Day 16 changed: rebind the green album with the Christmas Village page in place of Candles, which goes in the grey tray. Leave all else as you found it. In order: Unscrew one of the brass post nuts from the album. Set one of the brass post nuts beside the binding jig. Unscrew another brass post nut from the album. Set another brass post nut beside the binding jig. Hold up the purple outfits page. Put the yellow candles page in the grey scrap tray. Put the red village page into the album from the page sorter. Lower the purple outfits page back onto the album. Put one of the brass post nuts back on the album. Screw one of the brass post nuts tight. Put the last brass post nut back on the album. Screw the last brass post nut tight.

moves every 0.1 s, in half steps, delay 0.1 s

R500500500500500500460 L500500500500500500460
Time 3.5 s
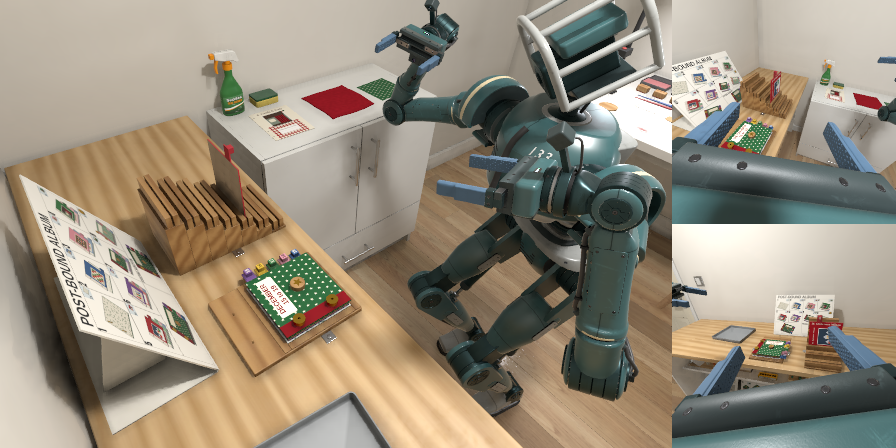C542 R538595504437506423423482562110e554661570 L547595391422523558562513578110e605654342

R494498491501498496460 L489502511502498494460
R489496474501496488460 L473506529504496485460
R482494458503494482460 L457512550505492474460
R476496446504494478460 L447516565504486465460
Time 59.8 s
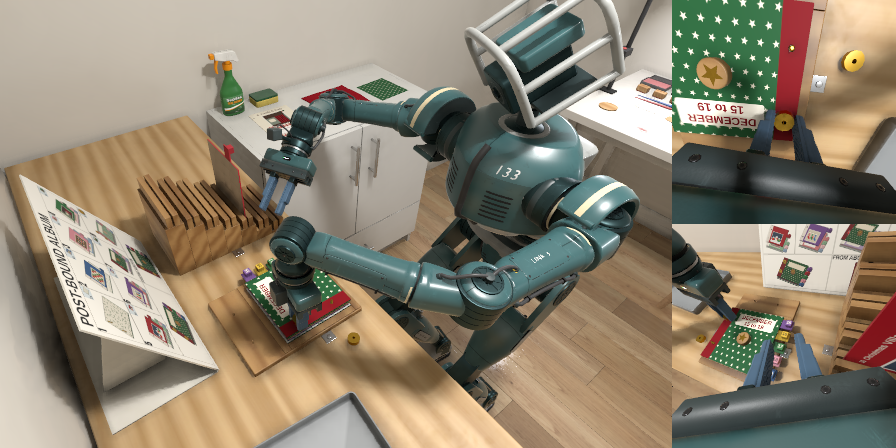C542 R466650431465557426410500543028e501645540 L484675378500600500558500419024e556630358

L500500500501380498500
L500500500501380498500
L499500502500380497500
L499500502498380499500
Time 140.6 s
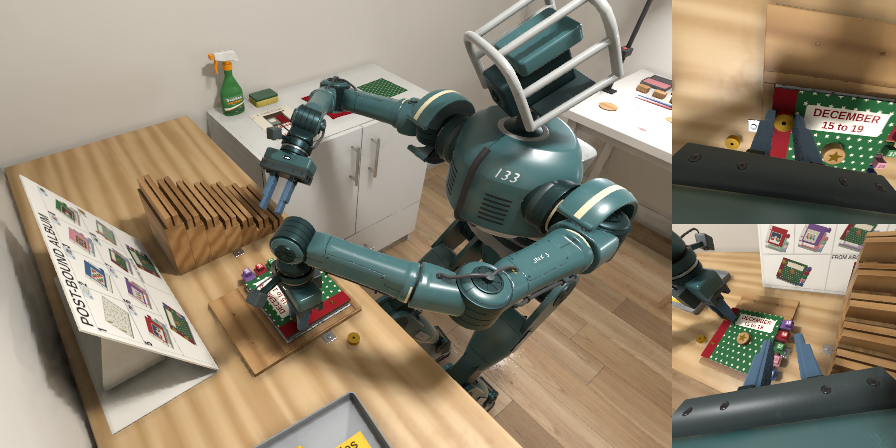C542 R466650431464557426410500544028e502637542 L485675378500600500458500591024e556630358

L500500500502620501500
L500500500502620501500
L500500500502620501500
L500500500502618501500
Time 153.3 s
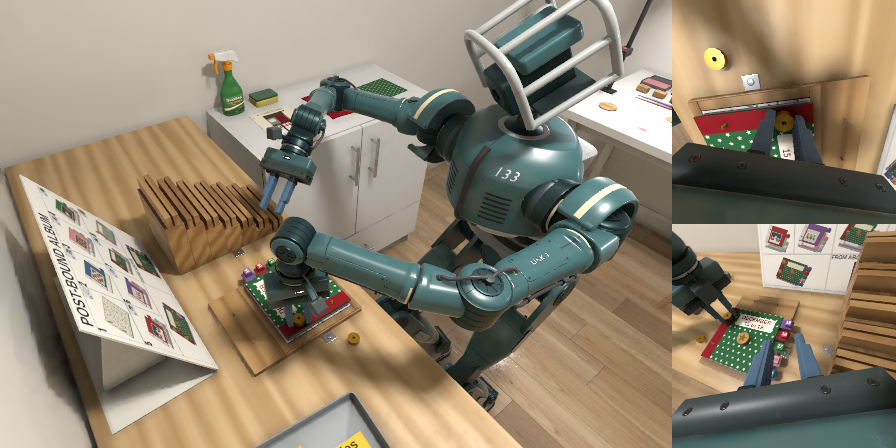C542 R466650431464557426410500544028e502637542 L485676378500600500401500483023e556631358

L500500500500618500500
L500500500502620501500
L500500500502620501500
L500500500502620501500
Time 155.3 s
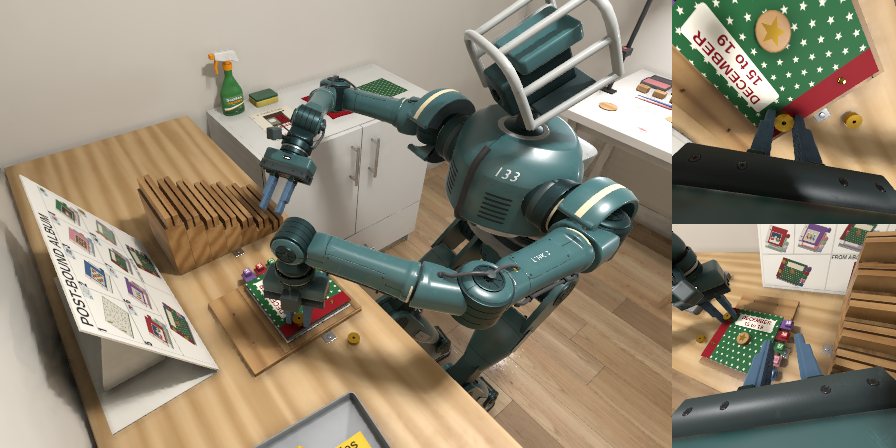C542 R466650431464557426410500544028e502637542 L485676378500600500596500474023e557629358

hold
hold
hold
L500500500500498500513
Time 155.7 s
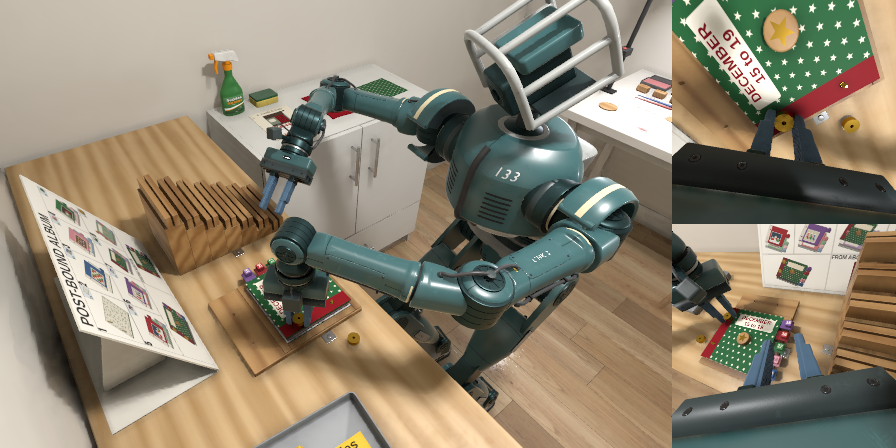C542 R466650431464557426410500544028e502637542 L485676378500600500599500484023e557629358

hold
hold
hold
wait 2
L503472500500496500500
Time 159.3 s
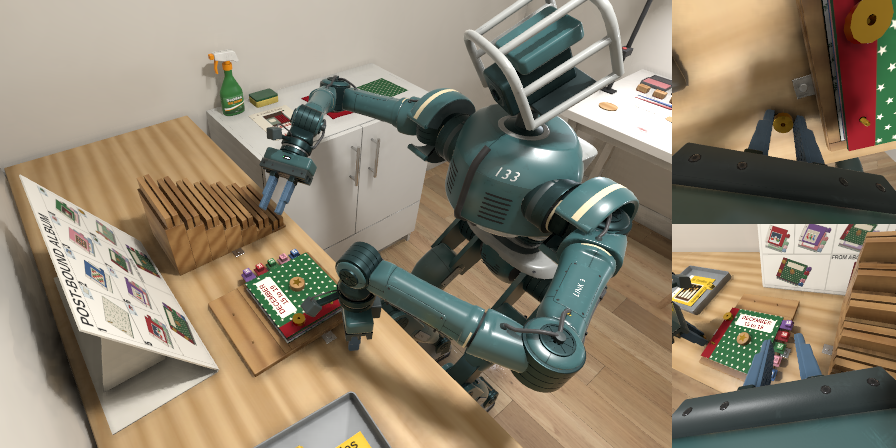C542 R466650431464557426410500544028e502637542 L511685373500600500489500599024e577635336

hold
L500500500500500500496
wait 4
L500480500500476500500
L500456500500450500500
L498436503500428500500
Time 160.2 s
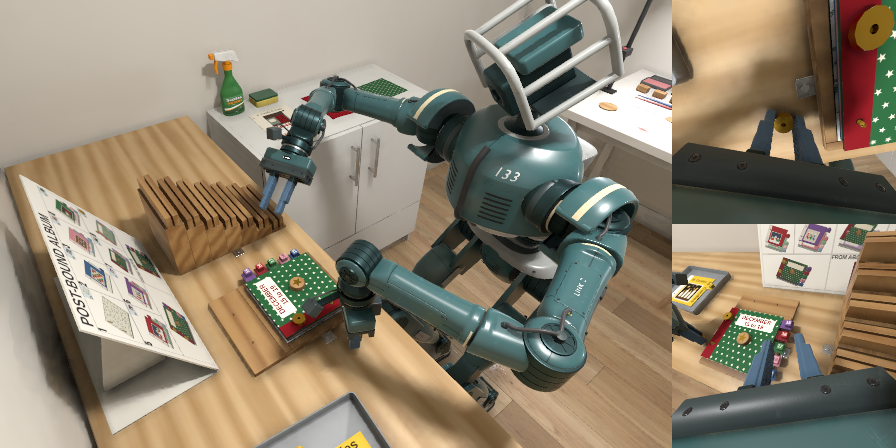C542 R466650431464557426410500544028e502637542 L511682373500600500478500597024e577635336

L495432506500412500500
L488448519500406497500
L481470531500404497500
L476486542500402500500
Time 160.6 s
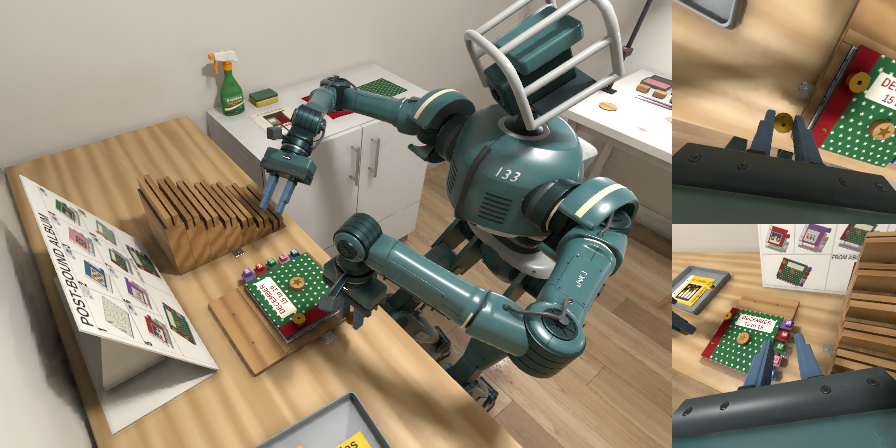C542 R466650431464557426410500544028e502637542 L509670376500600500424500565024e574629338

L473494545500402500500
L472498547500404500500
L473500545500410500500
L478498536500426500500
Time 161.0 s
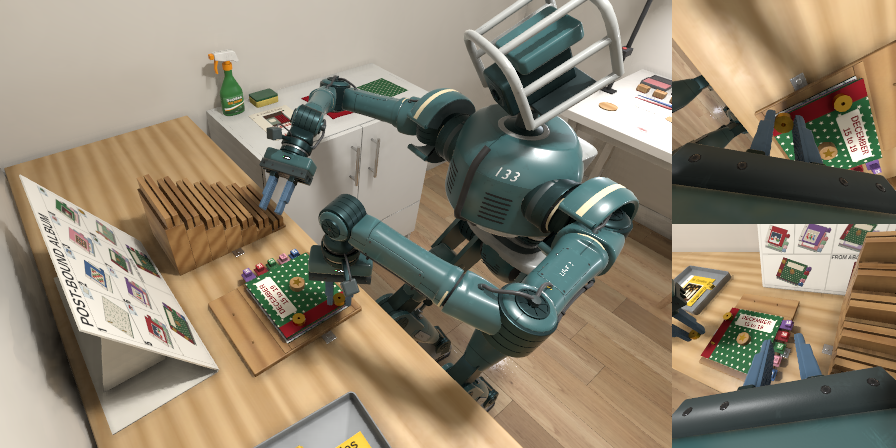C542 R466650431464557426410500544028e502637542 L504669385500600500400500499024e567627345

L483498525500446500500
L492500514500472500500
hold
hold
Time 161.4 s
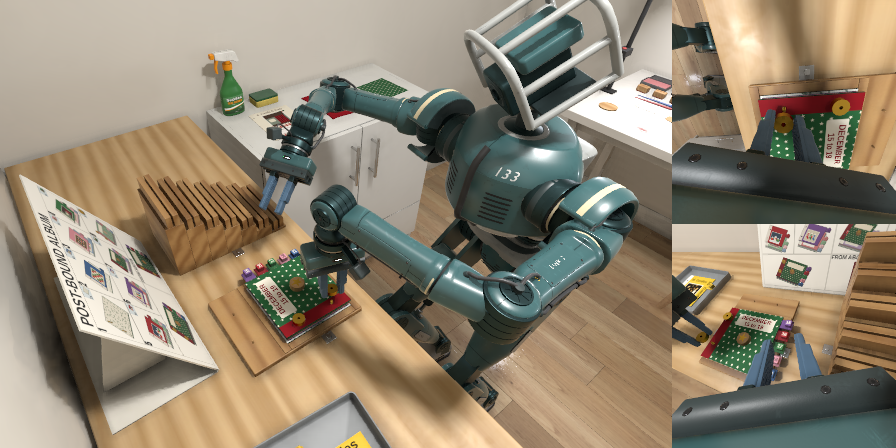C542 R466650431464557426410500544028e502637542 L501668390500600500406500467024e563626350

L500500500500500500500
hold
L500502500500496500500
L502510497500478500500
L504520495500458500500
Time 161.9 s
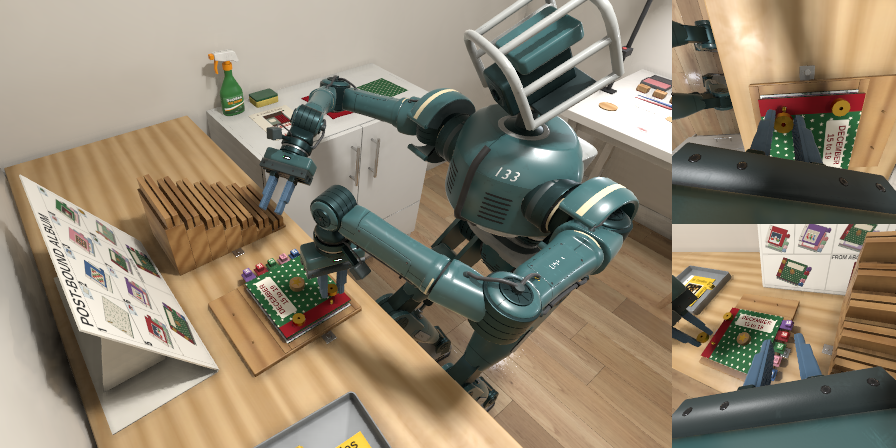C542 R466650431464557426410500544028e502637542 L501669390500600500407500464024e563626350

L502522497500458500500
L501520498500468500500
L501514498500482500500
L501510498
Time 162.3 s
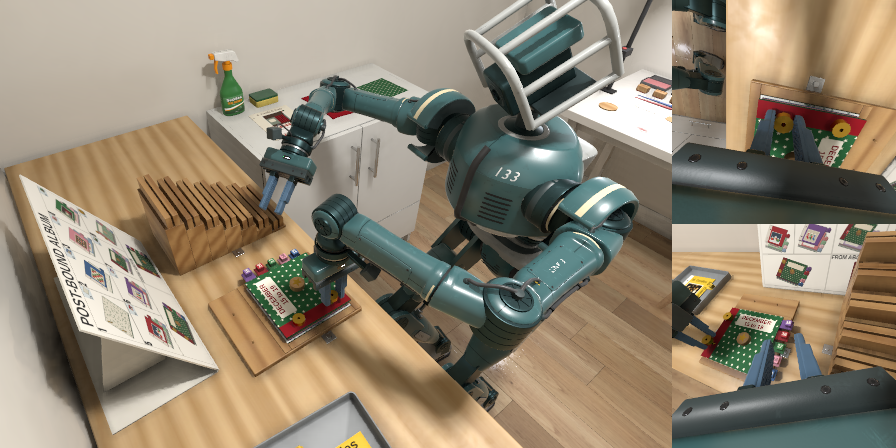C542 R466650431464557426410500544028e502637542 L501673389500600500420500440024e563628349

L500506500
hold
hold
hold
L500504500
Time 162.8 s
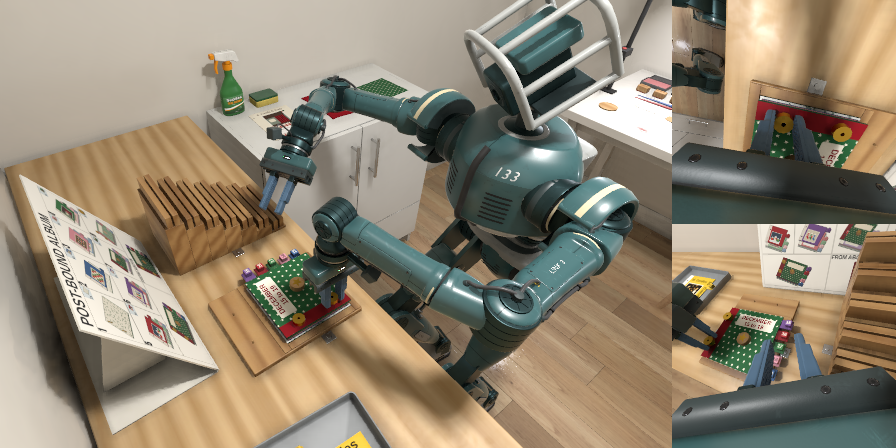C542 R466650431464557426410500544028e502637542 L501674389500600500420500439024e564629348

L498506499500508500500
L498504499500548500500
L498500499500592500500
L498500499500614500500
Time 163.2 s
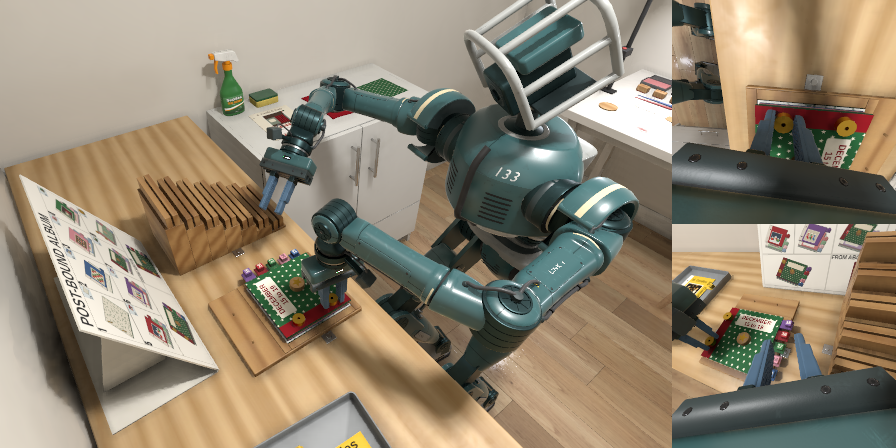C542 R466650431464557426410500544028e502637542 L501675389500600500408500460024e563629348

L498500499500618500500
L497500500502620501500
L499500502502620501500
L499500502500620500500
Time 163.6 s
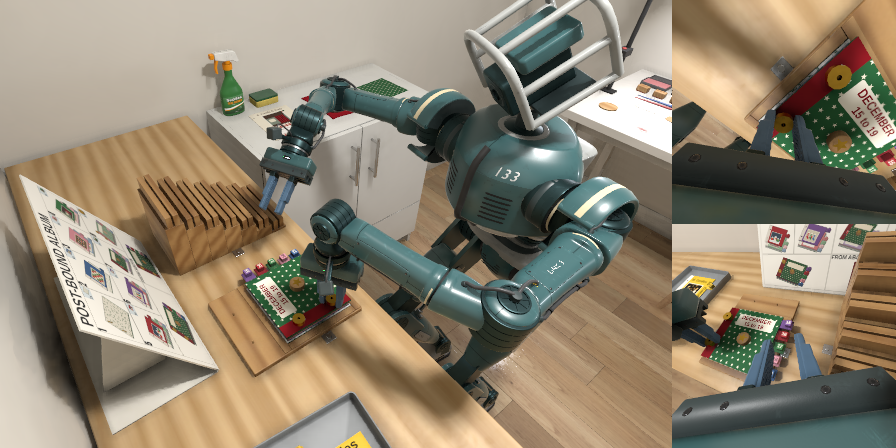C542 R466650431464557426410500544028e502637542 L501675389500600500410500544024e563630349

L499500502499620502500
L499500502500620500500
L500500503500620500500
L500500503500620500500
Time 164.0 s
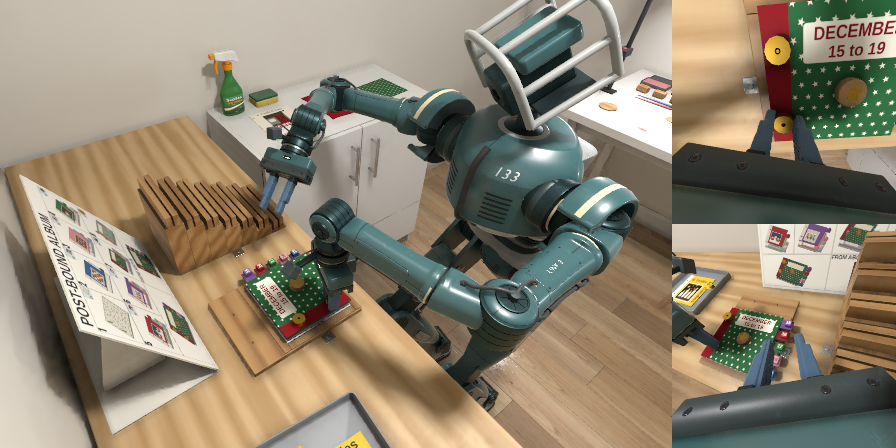C542 R466650431464557426410500544028e502637542 L500675389500600500477500597024e563630349

L502500501502620501500
L502500501502620501500
L502500501500620500500
L502500501500618500500
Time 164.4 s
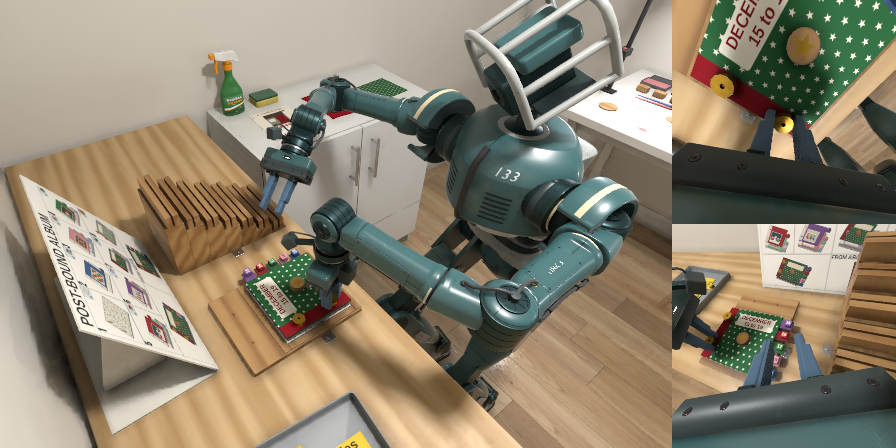C542 R466650431464557426410500544028e502637542 L500675390500600500561500579024e563630349

L502500501500620500500
L503500500500620500500
L503500500500618500500
L503500500500618500500
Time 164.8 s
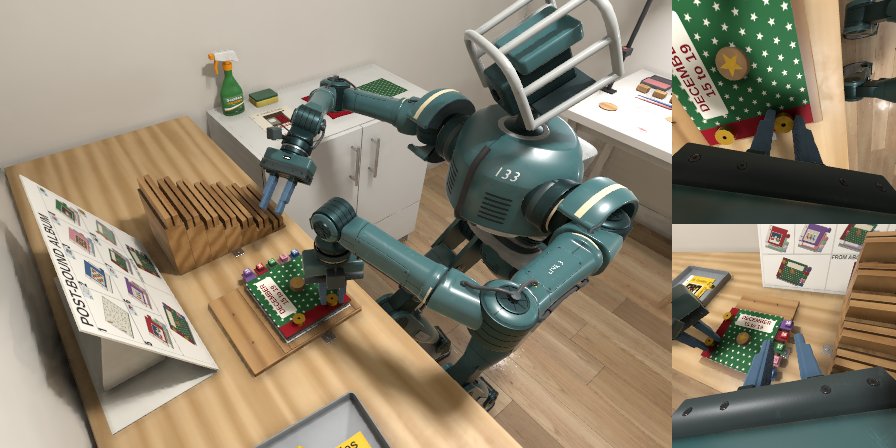C542 R466650431464557426410500544028e502637542 L501675390500600500600500504024e563630349

L501500498500620500500
L501500498500620500500
L501500498500620500500
L501500498500620500500
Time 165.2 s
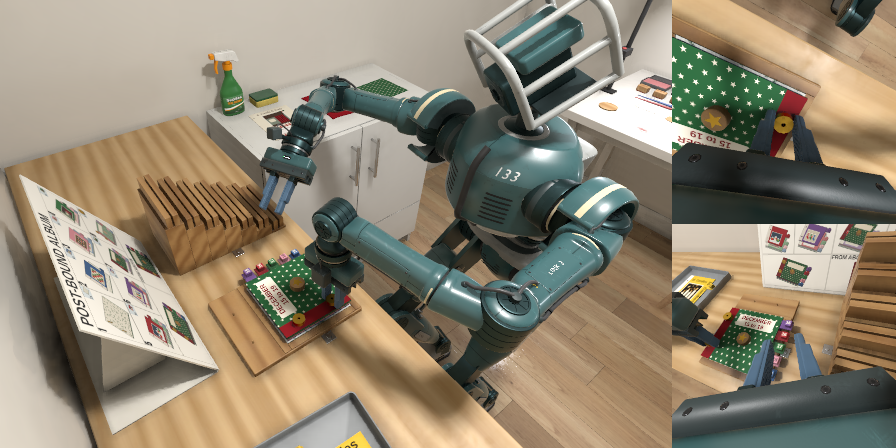C542 R466650431464557426410500544028e502637542 L501675390500600500566500425024e563630349

L500500497502618501500
L500498497502620501500
L500500497500614500510
L498500499500574500509
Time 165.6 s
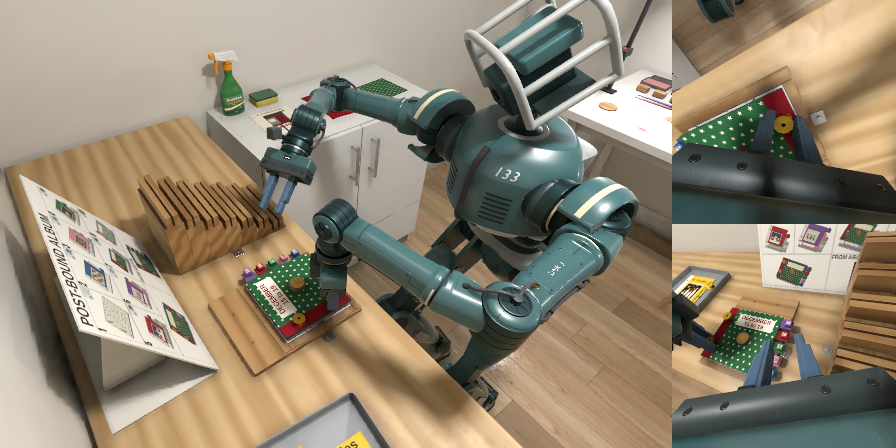C542 R466650431464557426410500544028e502637542 L502675389500600500486500401025e564630348

L500500500500528500500
hold
L500500500500500500500
hold
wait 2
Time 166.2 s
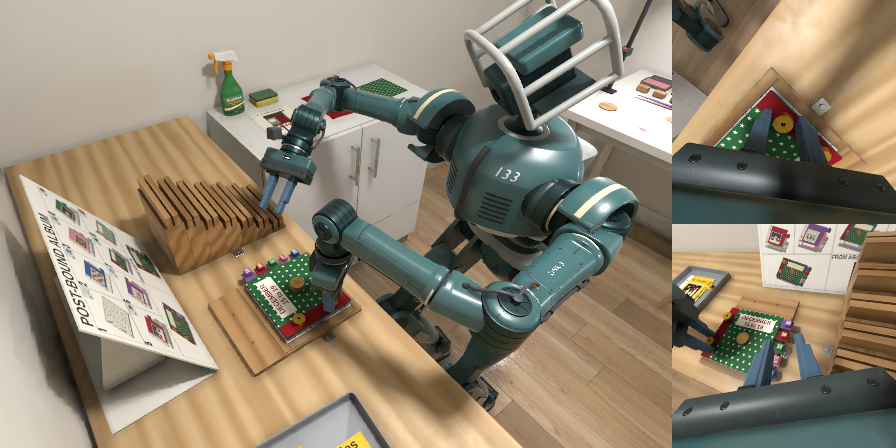C542 R466650431464557426410500544028e502637542 L501675389500600500464500407033e563630348

hold
L500500500500452500500
L500500500500402500500
L500500500500382500500
L500500500500380500500
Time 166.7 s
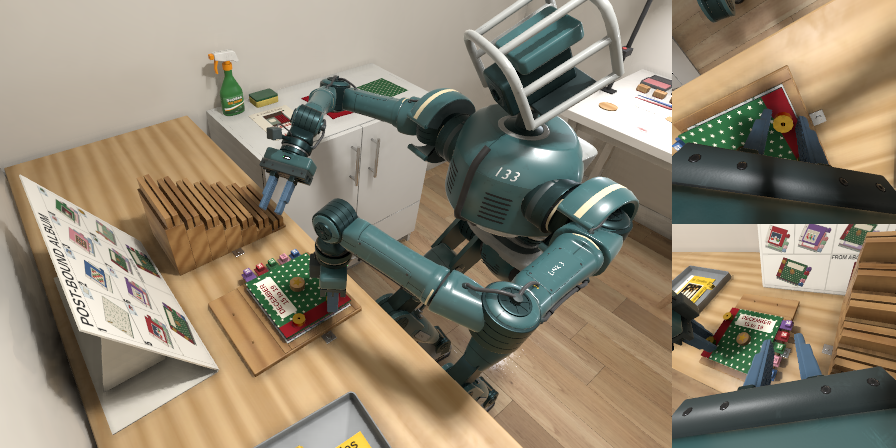C542 R466650431464557426410500544028e502637542 L501675389500600500509500400033e563630348

L499500502500382500500
L499500502500382500500
L499500502500380500500
L498500499500380500500
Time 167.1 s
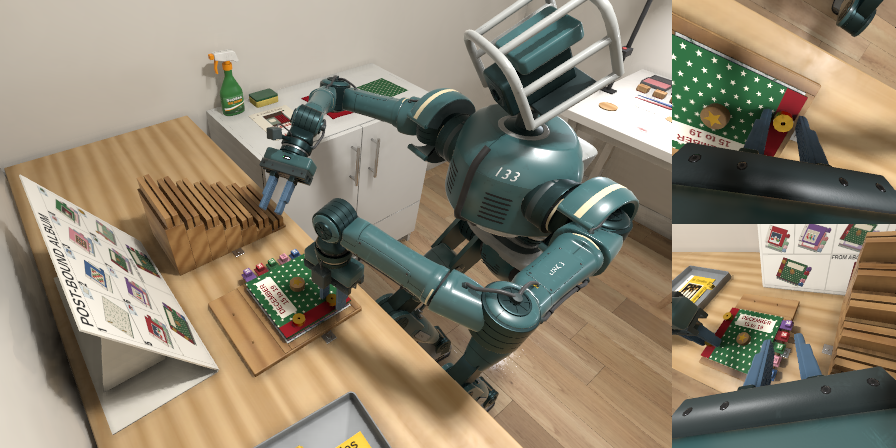C542 R466650431464557426410500544028e502637542 L501675390500600500582500443033e563630348

L498500499500380500500
L499500502501380498500
L499500502501380498500
L500500500500380500500
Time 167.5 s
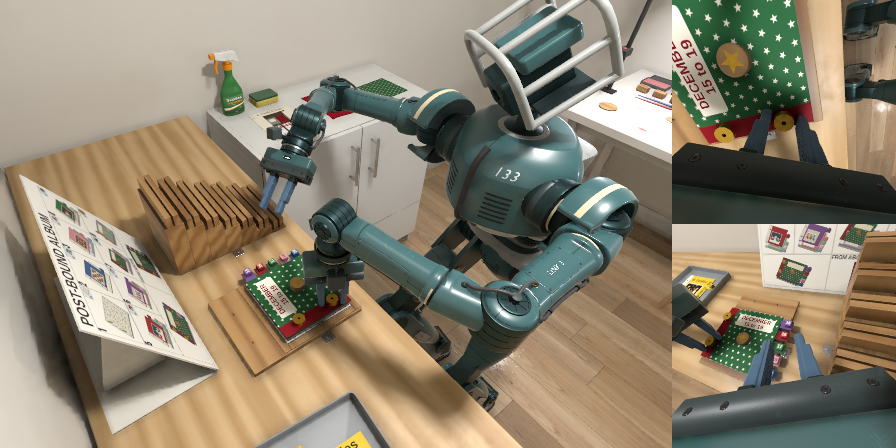C542 R466650431464557426410500544028e502637542 L501675390500600500596500527033e563630349

L500500500498380499500
L500500500500382500500
L500500500500382500500
L501500498500380500500
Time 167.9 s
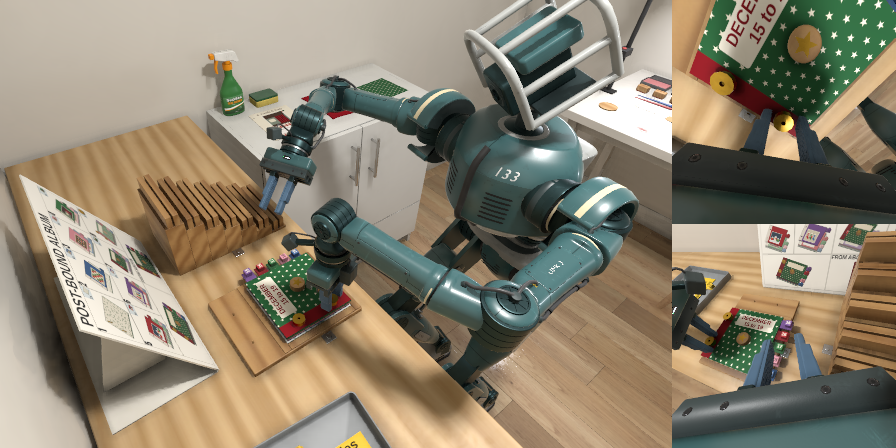C542 R466650431464557426410500544028e502637542 L501675390500600500541500591033e563630349

L500500500500380500500
L500500500500380500500
L500500500498382499500
L500500500498380499500
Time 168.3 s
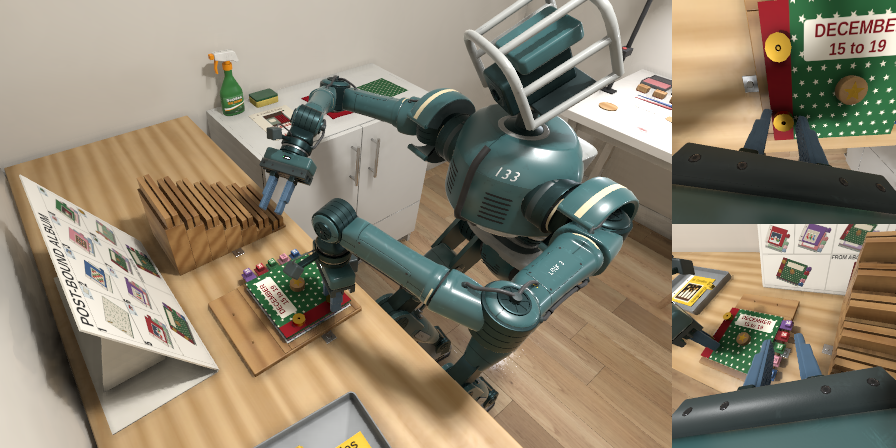C542 R466650431464557426410500544028e502637542 L501675390500600500456500590033e563630348

L500500500500382500500
L500500500500380500500
L500500500500380500500
L500500500500382500500
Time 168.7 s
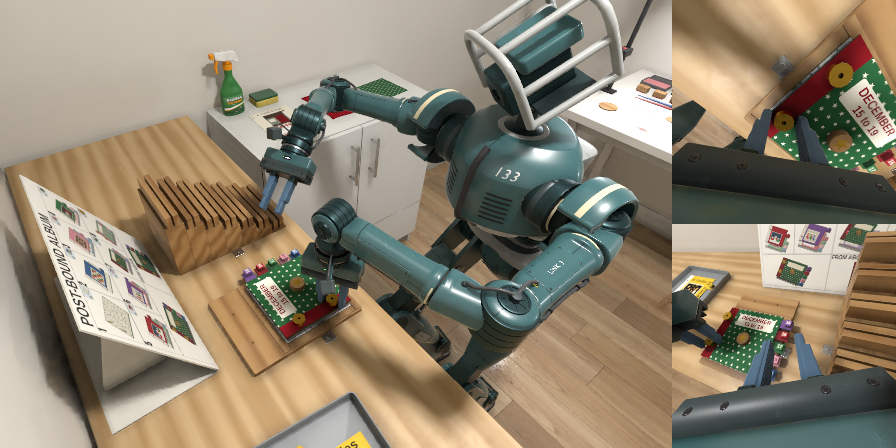C542 R466650431464557426410500544028e502637542 L501675390500600500403500523033e563630349

L500500500500382500500e500494500
L500500500500388500488
L500500500500428500500
L500500500500472500500
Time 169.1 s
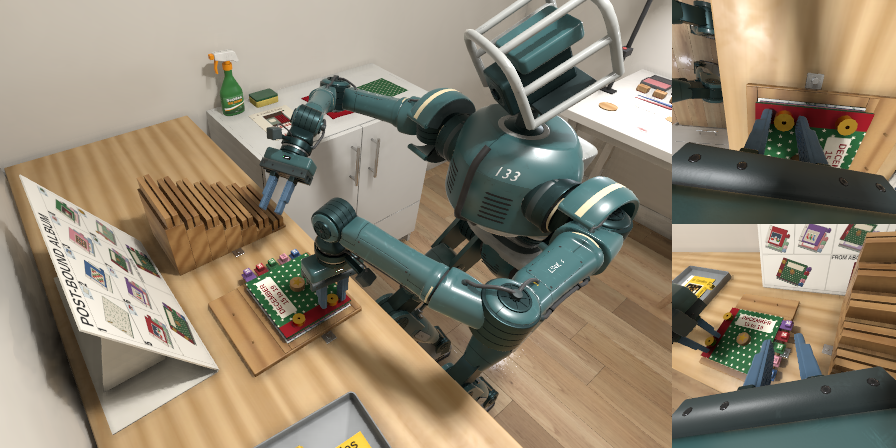C542 R466650431464557426410500544028e502636542 L501675390500600499416500445027e563629349

hold
hold
L500500500501500498495
hold
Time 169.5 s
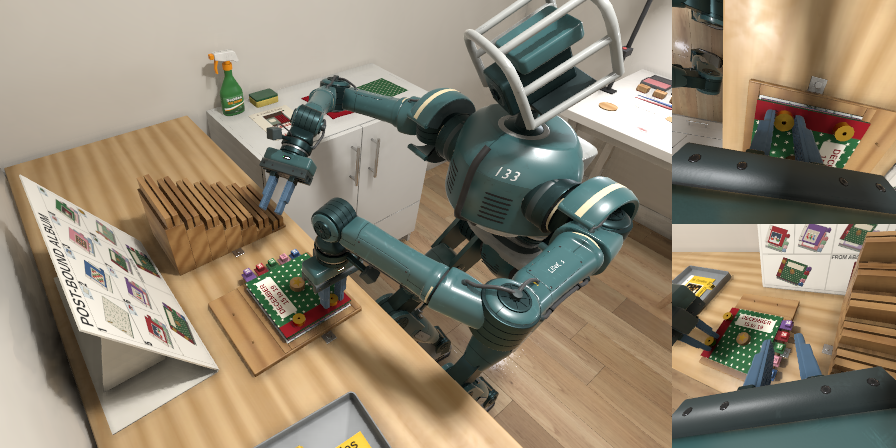C542 R466650431464557426410500544028e502636542 L501675390500600499420500440024e563629349

L500500500500500500500
hold
hold
L500500500500548500500
L500500500500598500500
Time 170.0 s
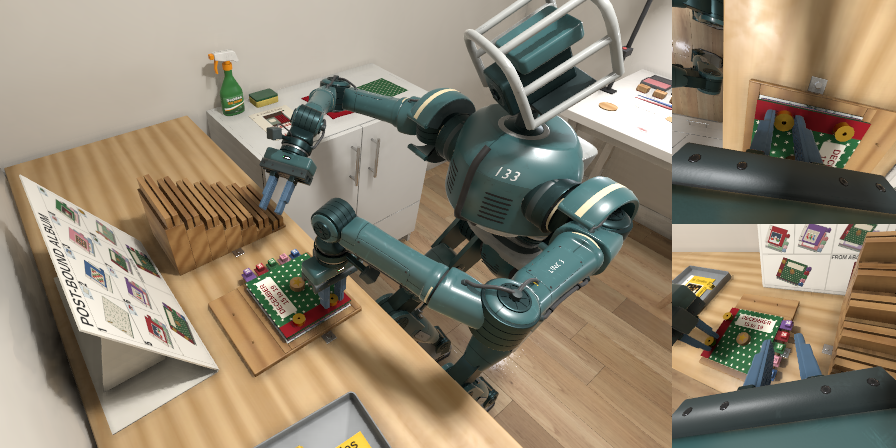C542 R466650431464557426410500544028e502636542 L501675390500600500418500443024e563629349

L500500500500618500500
L500500500502618501500
L500500500502620501500
L500500500500620500500
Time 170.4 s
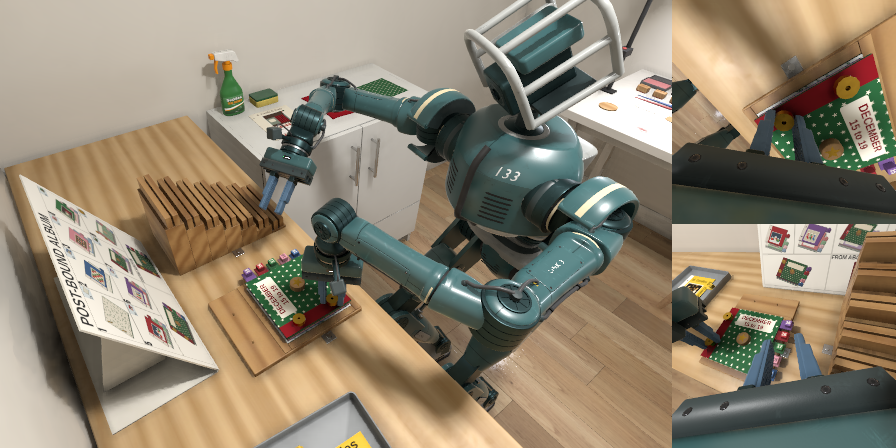C542 R466650431464557426410500544028e502636542 L501675390500600500403500525024e563629349

L498500499500620500500
L498500499502620501500
L500500500502620501500
L500500500500620503500
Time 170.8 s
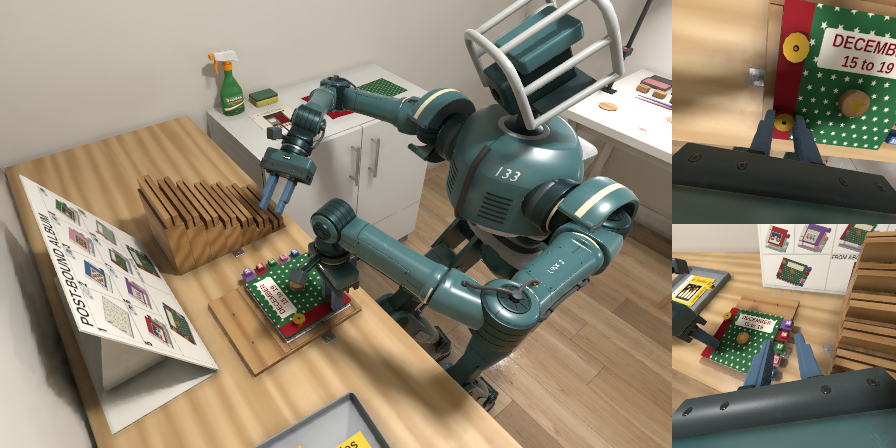C542 R466650431464557426410500544028e502636542 L501675390501600500457500590024e563630349

L500500500500620503500
L500500500500618500500
L499500502500620500500
L499498502500620500500
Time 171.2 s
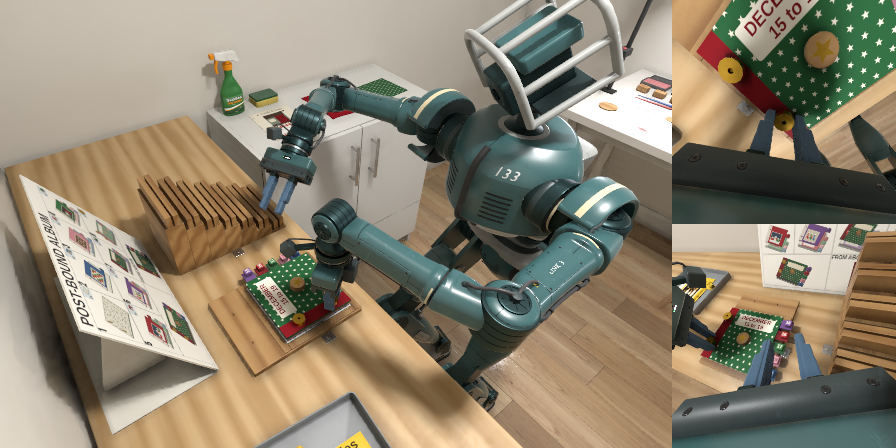C542 R466650431464557426410500544028e502636542 L501675389500600500542500591024e563630349

L499498502500620500500
L500498500502620501500
L500498500502620501500
L500498500500620500500
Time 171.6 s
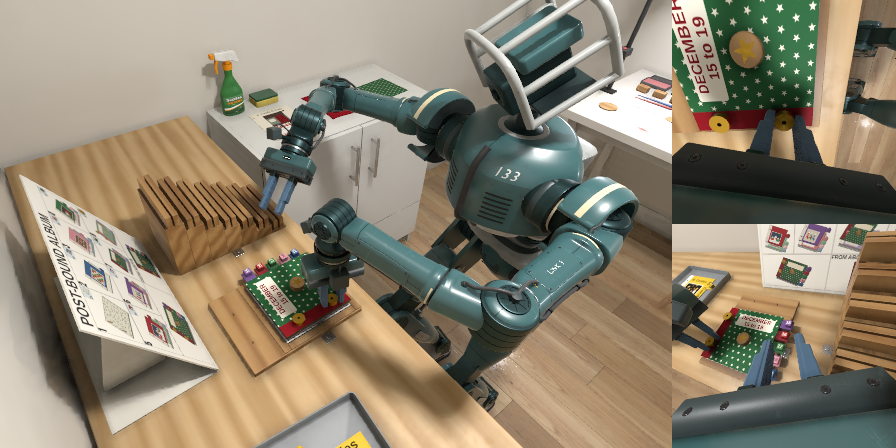C542 R466650431464557426410500544028e502636542 L501675390500600500597500525024e563630349

L500498500500618500500
L500498500500620500500
L500498500500620500500
L500498500500618500500
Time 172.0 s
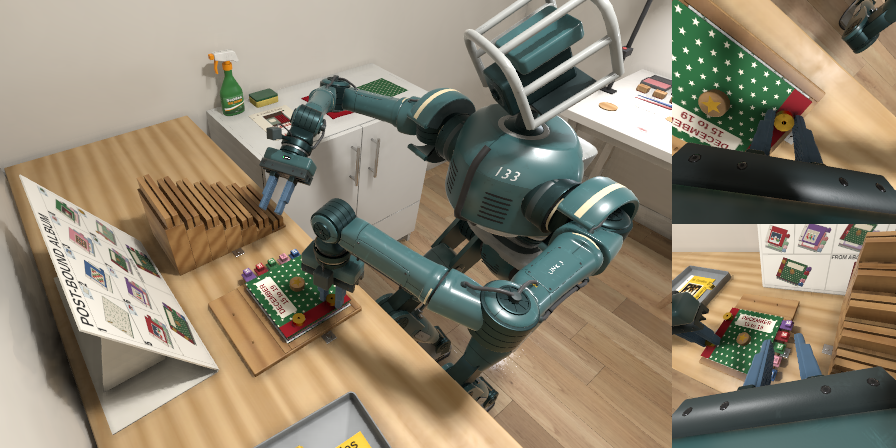C542 R466650431464557426410500544028e502636542 L501675390500600500581500441024e563630349

L500498500500618500500
L500498500502620501500
L500498500502620501500
L500498500500610500510
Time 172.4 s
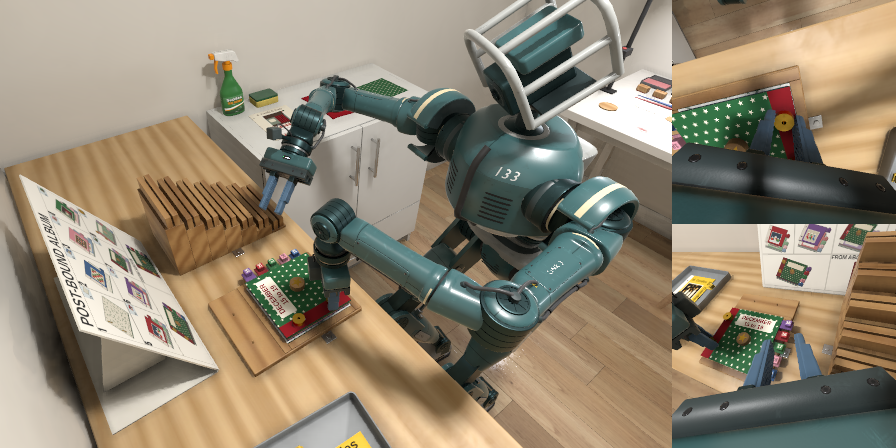C542 R466650431464557426410500544028e502636542 L501675390500600500507500400024e563630349

L500498500500572500509
L500500500500528500500
L501502498500506500500
hold
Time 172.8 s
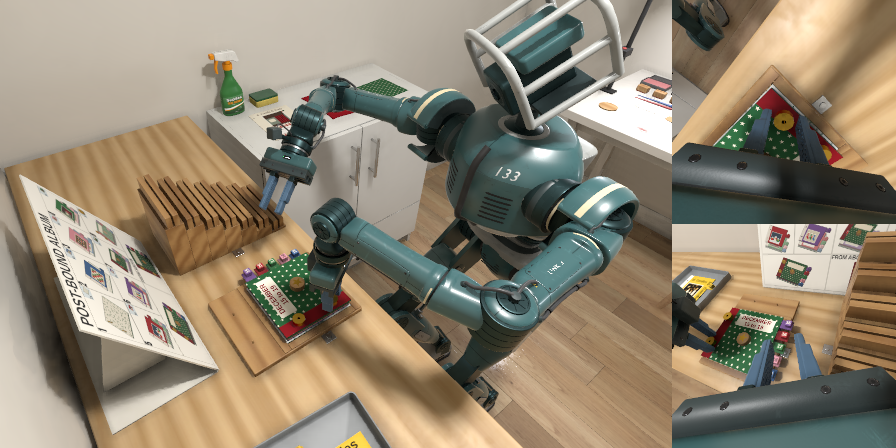C542 R466650431464557426410500544028e502636542 L501675390500600500464500407033e563630349

L500500500
hold
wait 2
L500500500500450500500
L500500500500402500500
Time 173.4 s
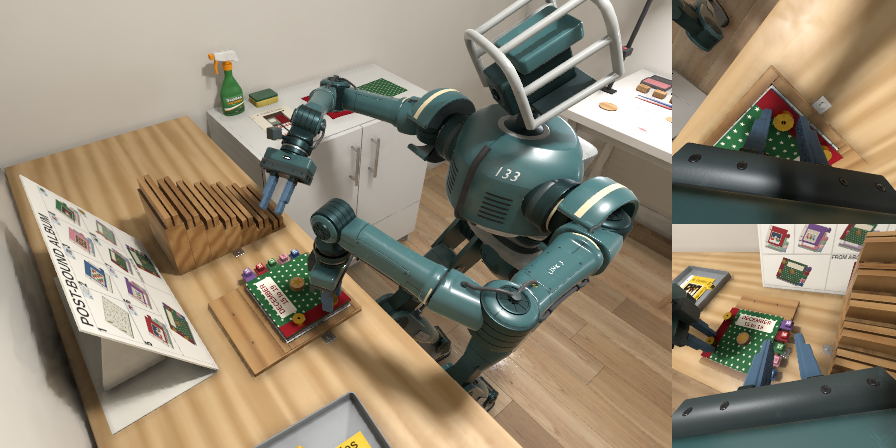C542 R466650431464557426410500544028e502636542 L501675389500600500467500405033e563630349

L500500500500382500500
L500500500500380500500
L500500500500380500500
L500500500500380500500
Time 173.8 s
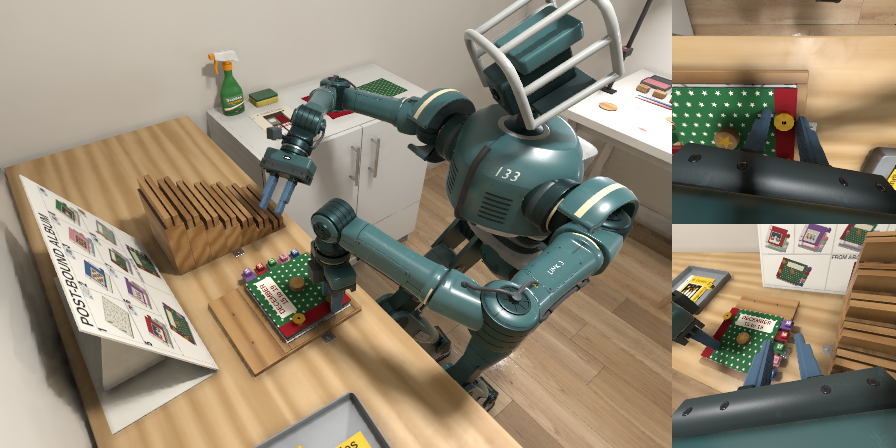C542 R466650431464557426410500544028e502636542 L501675390500600500550500414033e563630349

L500500500500380500500
L500500500500380500500
L500500500500382500500
L500500500500380500500
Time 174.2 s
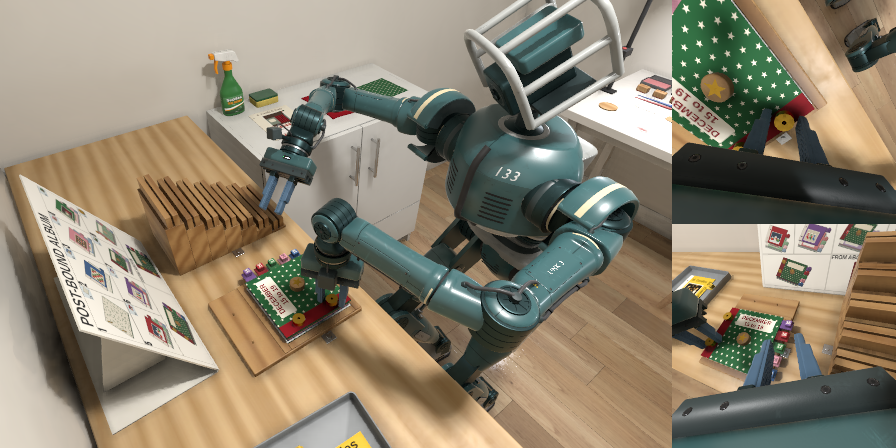C542 R466650431464557426410500544028e502636542 L501675390500600500599500484033e563630349

L500500500501380498500
L500500500501380498500
L500500500500380500500
L500500500498382499500
